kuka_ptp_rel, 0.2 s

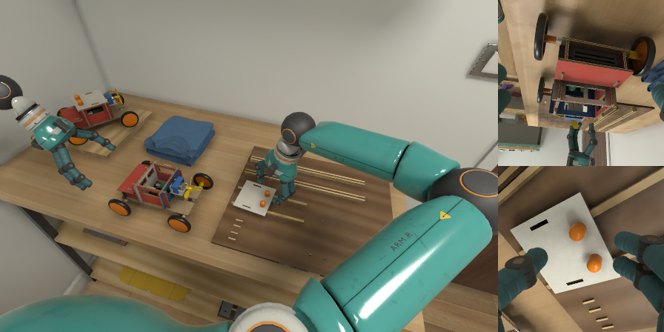R joints 125 89 -96 113 -76 67 3, 510 -260 67, 14 17 -98, -70 -68 -21, 55, tips 0 -37 146, 12 35 147, -12 35 147. L joints 112 86 -74 99 -49 72 31, 516 192 139, -4 -57 -82, 100 -7 0, 120, tips 0 69 145, 12 -68 146, -12 -68 146. Torso joints 356. Base. Camera 40 -194 621, 71 -1 -71, 2 -100 3

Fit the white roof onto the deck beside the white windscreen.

R: PTP_REL {A1 0.64, A2 -1.57, A3 -0.11, A4 -0.09, A5 -1.27, A6 2.08, A7 13.76}
R: GRIP(65.6)
L: GRIP(119.4)
